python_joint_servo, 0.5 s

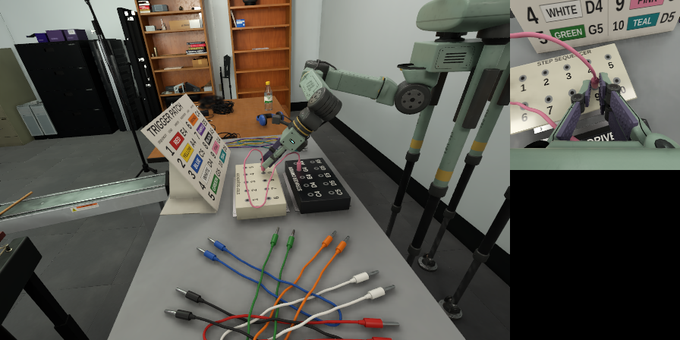R joints 12 103 -90 113 -119 92 101, 709 326 89, 66 2 -75, 1 -100 -1, 13. Torso joints 600. Base. Camera 579 1001 447, 22 -84 -49, -97 -22 -6
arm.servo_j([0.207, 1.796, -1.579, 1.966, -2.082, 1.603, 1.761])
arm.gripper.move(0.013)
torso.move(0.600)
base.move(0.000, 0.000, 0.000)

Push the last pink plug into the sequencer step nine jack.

arm.servo_j([0.203, 1.767, -1.613, 1.961, -2.099, 1.582, 1.764])
arm.gripper.move(0.000)
